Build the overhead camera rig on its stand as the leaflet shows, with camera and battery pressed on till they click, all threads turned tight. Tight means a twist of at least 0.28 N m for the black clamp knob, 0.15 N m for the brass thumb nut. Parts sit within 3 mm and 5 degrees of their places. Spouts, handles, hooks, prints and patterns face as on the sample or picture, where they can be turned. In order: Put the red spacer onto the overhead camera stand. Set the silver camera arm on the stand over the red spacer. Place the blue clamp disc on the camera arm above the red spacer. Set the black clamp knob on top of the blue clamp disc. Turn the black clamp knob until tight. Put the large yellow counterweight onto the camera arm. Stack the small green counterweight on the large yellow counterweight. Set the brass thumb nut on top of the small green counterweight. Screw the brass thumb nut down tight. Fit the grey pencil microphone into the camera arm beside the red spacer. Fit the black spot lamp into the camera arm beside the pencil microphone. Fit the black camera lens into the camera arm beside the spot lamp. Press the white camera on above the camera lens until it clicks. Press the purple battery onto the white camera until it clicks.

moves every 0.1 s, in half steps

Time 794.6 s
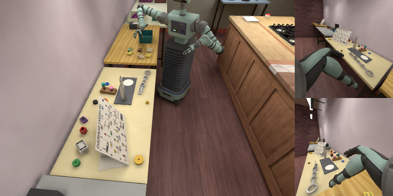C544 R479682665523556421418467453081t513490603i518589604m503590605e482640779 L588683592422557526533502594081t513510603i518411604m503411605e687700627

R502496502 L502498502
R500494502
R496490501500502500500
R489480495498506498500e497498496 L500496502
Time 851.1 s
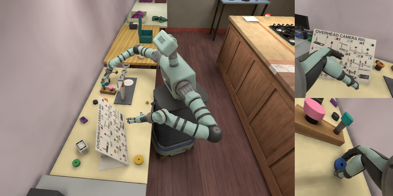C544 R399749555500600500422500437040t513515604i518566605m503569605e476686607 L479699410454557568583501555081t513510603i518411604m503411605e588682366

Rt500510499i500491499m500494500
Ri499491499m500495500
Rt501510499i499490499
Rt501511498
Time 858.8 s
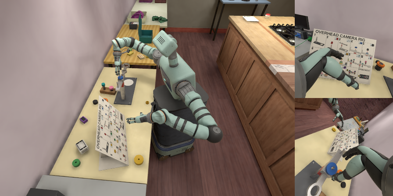C544 R446675503501600500489501401061t513502605i518576605m503576605e464659591 L479699409454557568583501555081t513510603i518411604m503411605e588683366

R502434502
R502456502
R502476502
hold
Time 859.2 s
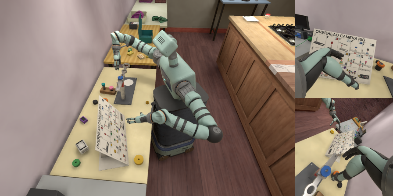C544 R446665503501600500489501401062t513502605i518576605m503576605e463654589 L479699409454557568583501555081t513510603i518411604m503411605e588683366

hold
hold
R496502499500502498500
R478514487499514492500
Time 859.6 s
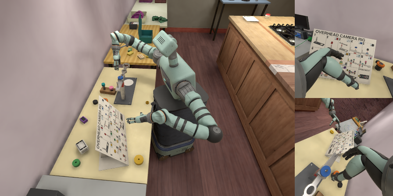C544 R445666503503600500487501401062t513502605i518576605m503576605e463654589 L479699409454557568583501555081t513510603i518411604m503411605e588683366

R445542465498532484500e480512472
R408578446497552476500e472516457
R377618438499568476500e466522444
R357656444504578481500e463532430
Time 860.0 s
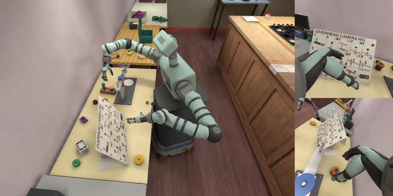C544 R423687490520598496448507415062t513502605i518576605m503576605e458657580 L479699409454557568583501555081t513510603i518411604m503411605e588683366

R354682461509580493500e466536424
R363686484511574509500e472534423
R380666508513560521500e479532430
R402632521514544526500e486530437
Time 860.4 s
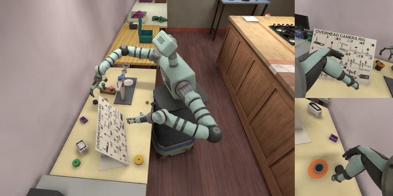C544 R394725488513599496413509451062t513502605i517576605m503576605e451665563 L479699409454557568583501555081t513510603i518411604m503411605e588683366

R426592524510528527500e492522453
R454554518507514521500e496514466
R479524511504506512500
R495504505501502506500
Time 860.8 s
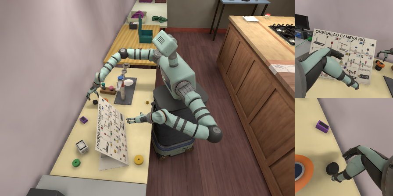C544 R385736491501600500408501460062t513502605i517576605m503576605e450668556 L479699409454557568583501555081t513510603i518411604m503411605e588683366

hold
R502496502
hold
R502506502
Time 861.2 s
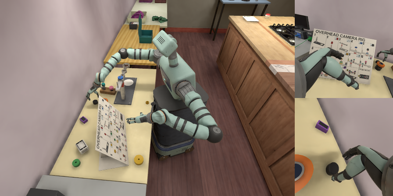C544 R385736491500600500408500460062t513502605i518576605m503576605e450668556 L479699409454557568583501555081t513510603i518411604m503411605e588683366

R502520502
R500526502
R500524502t500499500
R502524502t500503500i500497500m500496500
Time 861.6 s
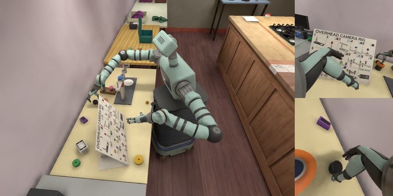C544 R385742491500600500408500460062t513502605i518576605m503576605e450671555 L479699409454557568583501555081t513510603i518411604m503411605e588683366

R502522502i500496500
R503520504i500495500m500495500
R503518504t500503500i500496500m500496500
R502510502t500503500
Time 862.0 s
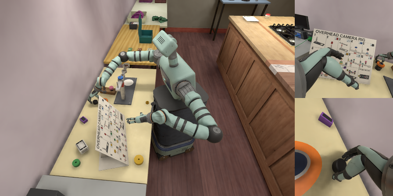C544 R385747491500600500408500460053t513505605i517571605m503571605e450674554 L479699409454557568583501555081t513510603i518411604m503411605e588683366

R502502502
Rt500499500
Rt500503500i500497500m500498500
Rt500501500m500497500
Rt500503500i500495500m500495500
Rt500503500i500495500m500495500
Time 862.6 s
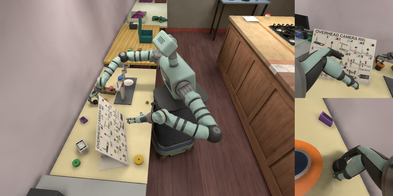C544 R385747491500600500408500460045t513508605i517566605m503566606e450675554 L479699409454557568583501555081t513510603i518411604m503411605e588683366

Rt500503500i500495500m500495500
Rt500504500i500495500m500495500
Rt500504500i500495500m500494500
Rt500504500i500495500m500494500
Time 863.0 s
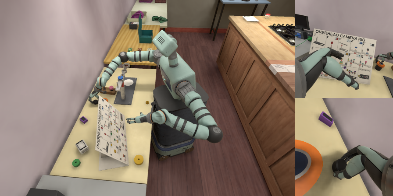C544 R385747491500600500408500460037t513511605i517561606m503561606e450675554 L479699409454557568583501555081t513510603i518411604m503411605e588683366

Rt500501500i500499500m500499500
Rt500508499i500496499m500499499
Rt500514498i500493498m500497498
Rt501517497i500491498m500495498
Rt501515498i500491498
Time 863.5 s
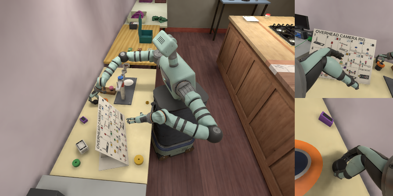C544 R385747491500600500408500460035t513513605i518560605m503560605e450675554 L479699409454557568583501555081t513510603i518411604m503411605e588683366

Rt501516497i500489498m501493499
hold
hold
hold
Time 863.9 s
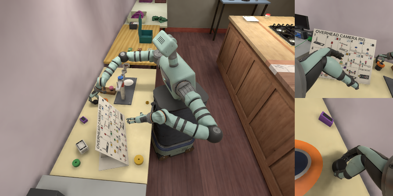C544 R385747491500600500408500460034t513513605i518560605m504560606e450675554 L479699409454557568583501555081t513510603i518411604m503411605e588683366

R502486502
R502476502
R502466502
R502460502
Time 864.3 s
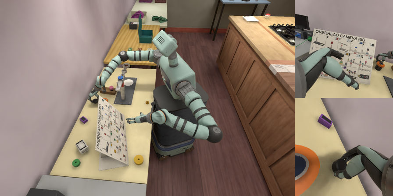C544 R385743491500600500408500460034t513513605i518560606m504560606e450673555 L479699409454557568583501555081t513510603i518411604m503411605e588683366

R502464502
R502474502
R502484502
hold
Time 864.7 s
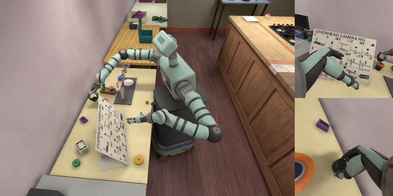C544 R385738490500600500409500460034t513513605i518560606m504560606e450670556 L479699409454557568583501555081t513510603i518411604m503411605e588683366

hold
Rt502517497m500494498
R502496502
R502486502e504500497 L504486501500500502500e498488498
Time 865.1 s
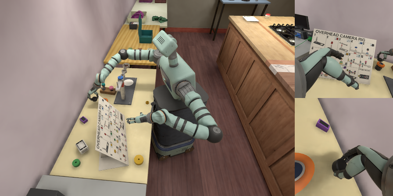C544 R385738490500600500408500460034t513513605i518560606m504560606e450670556 L479699409454557568583501555081t513510603i518411604m503411605e588683366

R502468502e508498499 L504472503e500470500
R503454504500500502500e514494498 L506458503498500502500e500454498
R504446503e516492498 L506448503e498442498
R504450503e515490494 L504450503e496442499
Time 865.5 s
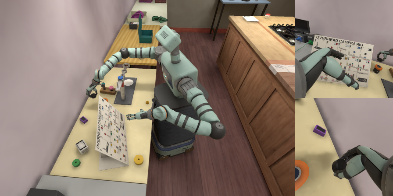C544 R385727491499600500409499460034t513513605i518560606m504559606e452667557 L480689410454557568583503555081t513510603i518411604m503411605e589674366

R502460502e515488490 L502456502e496448499
R500468502e514486486 L500466500e496456499
R502468502498500502500e514484486 L500466500e496456501
R502458502e518480485 L502456502e498446500
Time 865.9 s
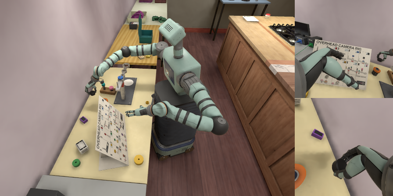C544 R385719490499600500409499460034t513513605i518560606m504559606e456663555 L479681409454557568583503555081t513510603i518411604m503411605e589664366

R502454502e517478480 L504454501e498442500
R504458501500500500500e517478476 L504458501e496448501
R502460502e517478476 L502458502e496450501
R500460502e517478476 L500456500e494450501
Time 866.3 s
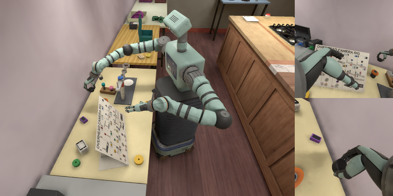C544 R385710490499600500409499460034t513513605i518560606m504559606e460658552 L480672409454557568583503555081t513510603i518411604m503411605e589652366

R502462502e519480475 L500458500500500498500e494454501
R503470504500500498500e520482469 L500468502e494464501
R503482504e516492470 L502480502e496478501
R502496502e510506481 L502492502e496492501
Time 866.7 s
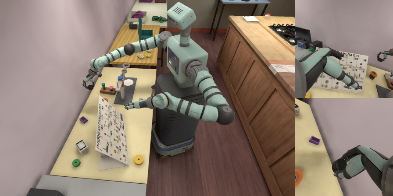C544 R385705491500600500409500459034t513513605i518560606m504559606e464654547 L479666409454557568584502555081t513510603i518411604m503411605e589643366

hold
R500496502
L501494504500500500500
hold
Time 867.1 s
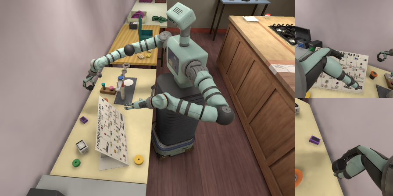C544 R385706490500600500409500460034t513513605i518560606m504559606e464655546 L479667409454557568584502555081t513510603i518411604m503411605e588643366

R509490505500498500500 L504494503
R525482507500490500500
R542474511500480500500
R558466514500472500500
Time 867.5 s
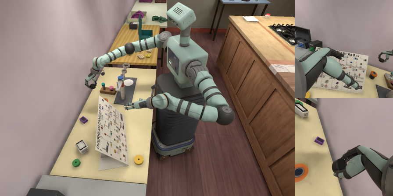C544 R391702492500600500413500450034t514513605i518560606m504559606e464656554 L479667409454557568584502555081t513510603i518411604m503411605e588643366

R571460517500468500500
R575460518500464498500
R575460516500464498500
R575458514500464498500
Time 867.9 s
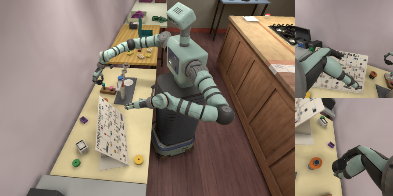C544 R407694495499600500429500430034t514513605i518560606m504559606e465655570 L479667409454557568584502555081t513510603i518411604m503411605e588643366

R575458514500464498500
R575460516500464498500
R575460516500464498500
R575458516500464498500
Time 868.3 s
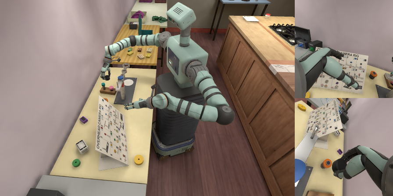C544 R423686498499600500450500413034t514513605i518560606m504559606e468652582 L479667409454557568584502555081t513510603i518411604m503411605e588643366

R575458516500464498500
R575460516500464498500
R575460514499464496500
R575460514500464498500
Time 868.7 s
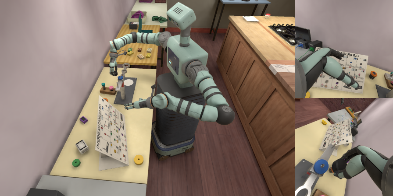C544 R439678501500600500475500403034t514513605i518560606m504559606e471648589 L479667409454557568584502555081t513510603i518411604m503411605e588643366

R566468513500468498500
R544492510500478498500
R523510505500488498500
R508508503
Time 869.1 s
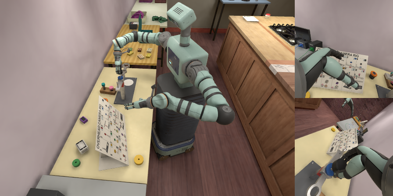C544 R447677503500600500489500401034t514513605i518560606m504559606e473647593 L479667409454557568584502555081t513510603i518411604m503411605e588643366

hold
hold
hold
R502512502
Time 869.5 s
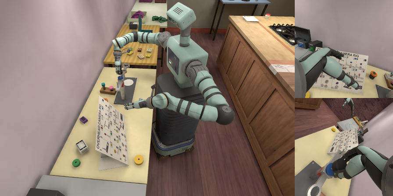C544 R447678503500600500489500401034t514513605i518560606m504559606e473647593 L479667409454557568584502555081t513510603i518411604m503411605e588643366

R502526502498500500500
R500524502
R500518502498500500500
R502516502
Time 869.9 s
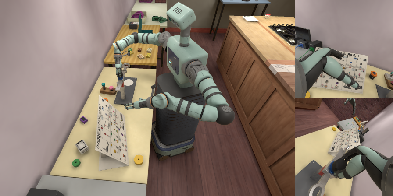C544 R446683503500600499489499401034t514513605i518560606m504559606e474651594 L479667409454557568584502555081t513510603i518411604m503411605e588643366

R502512502
R502508502
Rt502516497i499489497
hold
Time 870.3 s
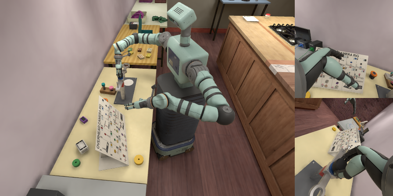C544 R447684503500600498489498401034t514513605i518560605m503559605e474652594 L479667409454557568584502555081t513510603i518411604m503411605e588643366

hold
R503492504
R504480503
R503474504
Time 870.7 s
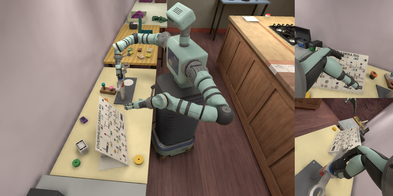C544 R446684503501600499489499401035t514513604i518561606m503561606e474652594 L479667409454557568584501555081t513510603i518411604m503411605e588643366

R503468504t501515498i499487497m501492497
Rt499515497i499488497m500493497
hold
hold
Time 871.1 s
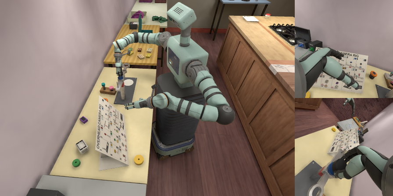C544 R447681503500600498489499401034t513512604i518560605m503559605e474650594 L479667410454557568584502555081t513510603i518411604m503411605e588643366

R500498500
hold
hold
hold
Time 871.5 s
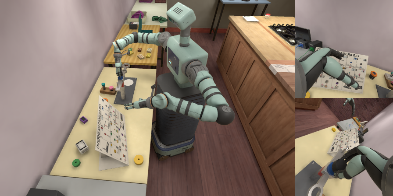C544 R447681503500600499489499401034t513512604i518560605m503559605e474650594 L479667409454557568584502555081t513510603i518411604m503411605e588643366

hold
Rt502517497i500490498m501495499
hold
R500502500500500498500
